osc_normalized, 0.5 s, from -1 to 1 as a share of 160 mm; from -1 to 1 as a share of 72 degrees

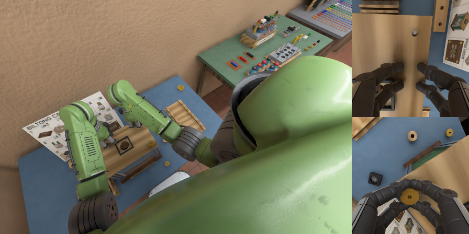R 459 -48 1012, 0 0 -100, -85 52 0, 0, tips 19 -6 144, 18 6 145, -18 5 144, -18 -7 143. L 454 111 1014, 1 0 -100, 100 2 1, 20, tips 18 18 146, 18 -18 147, -18 -18 147, -18 17 146. Base. Camera 82 -36 1663, 40 -26 -88, -56 -83 0

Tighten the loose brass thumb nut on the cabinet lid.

[-0.004, 0.003, 0.000, -0.003, 0.001, -0.800, 1.00, 0.000, 0.000, 0.000, 0.000, 0.000, 0.000, 0.000, 0.000, 0.000, 0.000, 0.000, 0.000, 0.000, 0.000, 0.000, 0.000, 0.000, 0.000, 0.53, 0.000, 0.000, 0.000, 0.000, 0.000, 0.000, 0.000, 0.006, 0.000, 0.000, 0.000, 0.000, 0.000, 0.000, 0.000]
